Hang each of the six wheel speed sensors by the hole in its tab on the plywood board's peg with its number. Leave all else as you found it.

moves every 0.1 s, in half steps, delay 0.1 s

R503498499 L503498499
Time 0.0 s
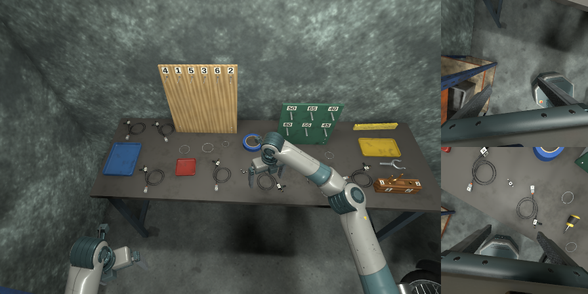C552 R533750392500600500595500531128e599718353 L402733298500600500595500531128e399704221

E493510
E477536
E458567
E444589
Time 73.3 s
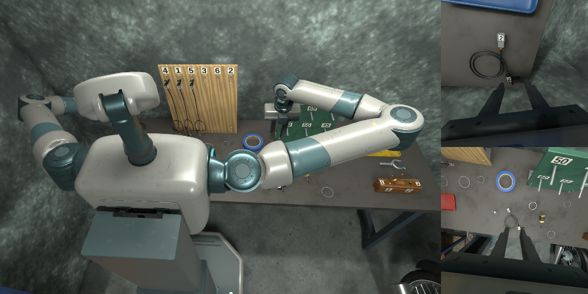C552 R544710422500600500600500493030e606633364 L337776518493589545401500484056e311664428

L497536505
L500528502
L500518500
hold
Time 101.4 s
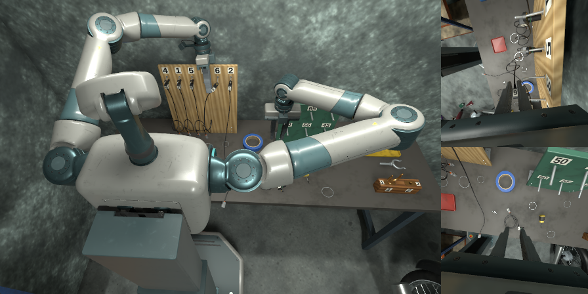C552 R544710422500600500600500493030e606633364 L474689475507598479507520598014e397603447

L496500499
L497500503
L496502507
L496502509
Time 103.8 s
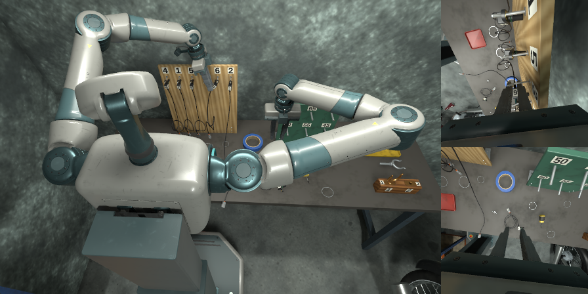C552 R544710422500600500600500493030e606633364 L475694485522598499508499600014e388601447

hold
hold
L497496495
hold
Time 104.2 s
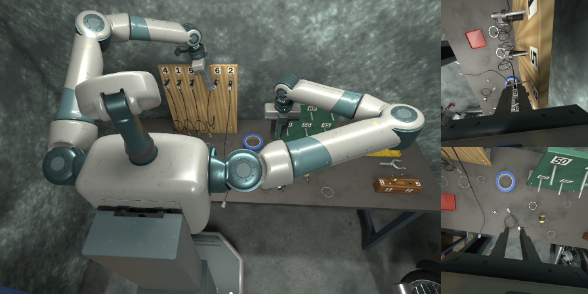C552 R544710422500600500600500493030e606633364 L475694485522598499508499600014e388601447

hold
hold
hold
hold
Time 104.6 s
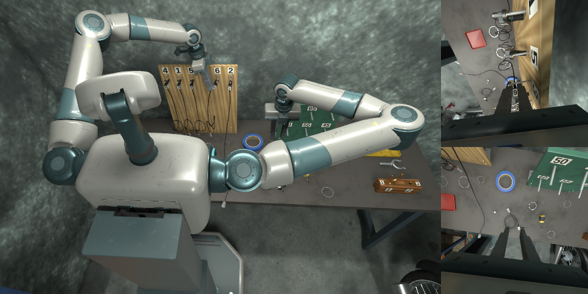C552 R544710422500600500600500493030e606633364 L475693485522598499508499600014e388601447

hold
hold
hold
hold
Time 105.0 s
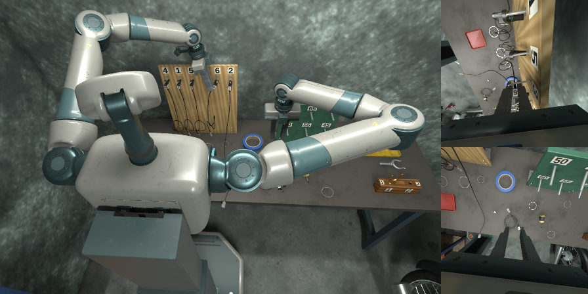C552 R544710422500600500600500493030e606633364 L475693485522598499508499600014e388601447

hold
hold
hold
R504520499508496500500 L497498497500500498510
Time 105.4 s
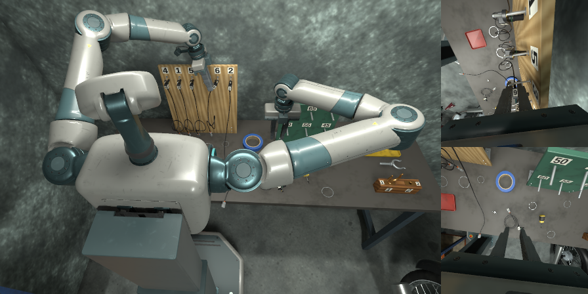C552 R544710422500600500600500493030e606633364 L475693485522598499508499600014e388601447

R512544501519492499500 L497496497500500498508
R524576504529486499500 L493478494
R534594511539482500500 L491460487
R539612508548478500500 L485456461
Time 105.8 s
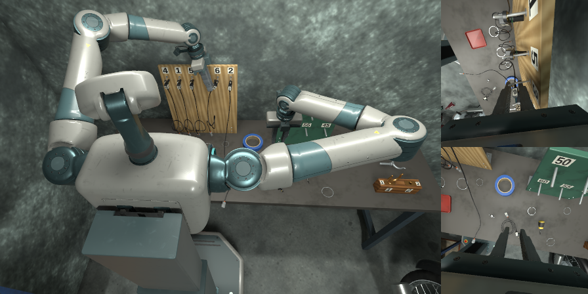C552 R547720423500599512600501499030e607638358 L475692484523597500508499600022e387600447

R539622500553476501500 L483468430500500500508
R531622485553476503500 L475482411500504502500e475454475
R525616473550478505500 L464490408500508502500
R513596466540482504500 L455498427500514502500
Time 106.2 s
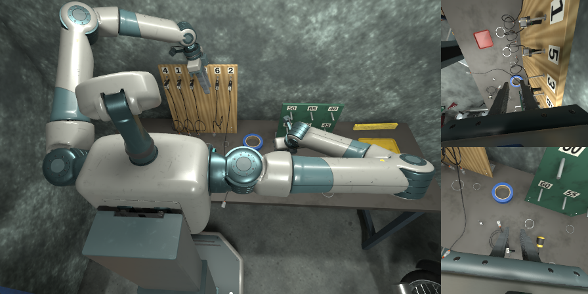C552 R555745423493589545599500515030e608652331 L471686470522598500510498599030e381590441

R503572464530488504500 L448504452500516502500
R496552468522492503500 L445508472499518504500
R495542470518494503500 L445510480499520504500
R497540470516494504500 L447510480499520504500
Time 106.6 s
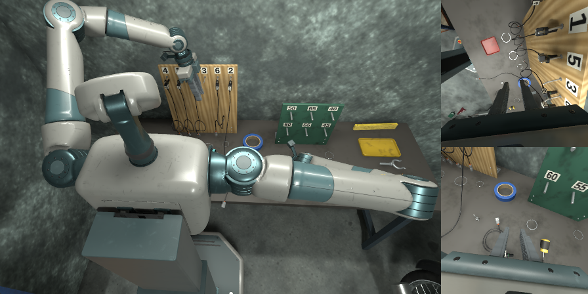C552 R555756417488581557598500521030e607654324 L463687464521598498519498598030e375589440

R496540466514494503500 L443510479499520504500
R493540461512494503500 L436510477501522504500
R488540458512494503500 L427512479501526504500e445508496
R486538457512496503500 L421514478501528504500e442510493
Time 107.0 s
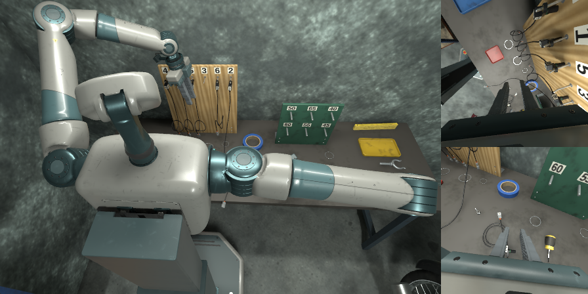C552 R555763411485576563597500524030e607652325 L453690460518598496532498595030e366590440

R486536459512496503500 L407516476501532504500e430514490
R489530462510498502500 L386520471501540504500e411520486
R491522469508498502500 L367524464502548507500
R494510482 L355526461504552507500
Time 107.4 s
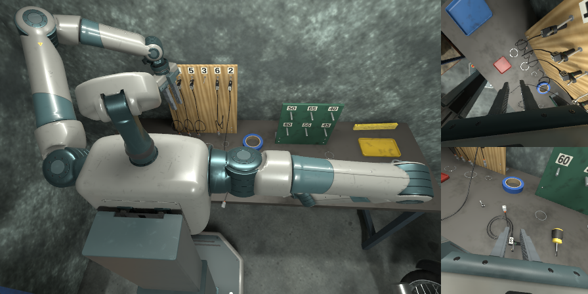C552 R553770404482572567597500526030e608653333 L435693456514599493552498585030e353592438

L353528461504552507500
L353528462504552507500e387532457
L355528463504554507500e387540451
L354528465504554507500e379562447
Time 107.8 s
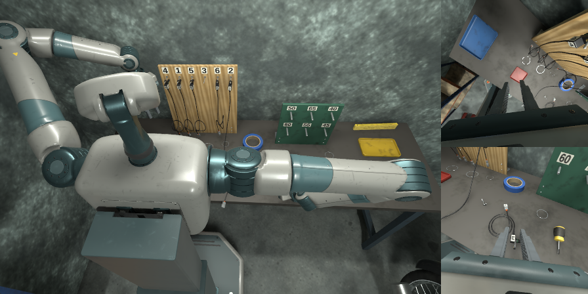C552 R553771403481571568596500526030e608653335 L406699448508599493580498560030e326599428

L354528465505552505500e376572435
L354528465507552506500e373586424
L354528465507552506500e379584409
L354528465507552506500e385580394
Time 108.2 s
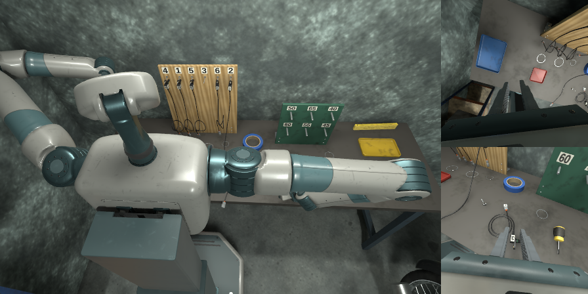C552 R553771403481571568596500526030e608653335 L380704442503600495595499530030e302614414

L362526467507550504500e395584385
L374524470507546504500e408588384
L393520475505538503500e434572401
L420516482503528503500
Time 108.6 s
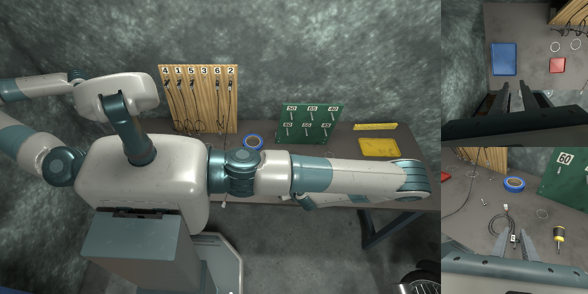C552 R553771403481571568596500526030e608653335 L357709436501600499600499501030e285630393

L451508490503518503500
R500500498 L477502494501510502500
hold
hold
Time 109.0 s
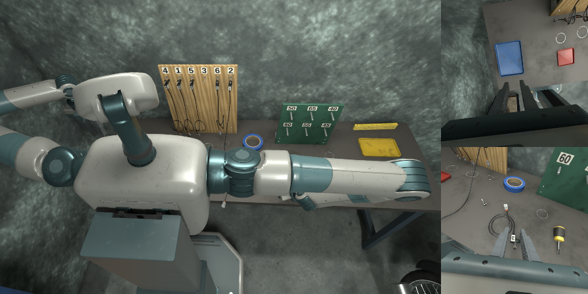C552 R553771403481571568596500526030e608653335 L351710435500600500600500493030e282633386

hold
L499500498
hold
R499506504
R497520512
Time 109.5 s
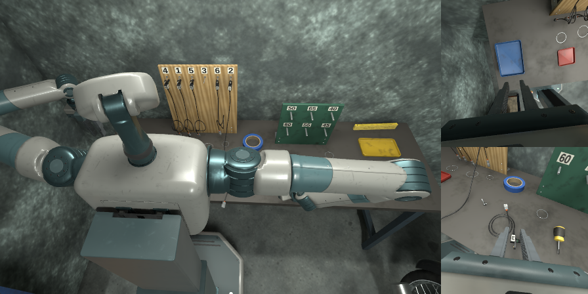C552 R553771403481571568596500526030e608653335 L351710435500600500600500493030e282633386

R494532517e499526553
R494536517e498530549
R495534511e496530538
R496530507e496526532
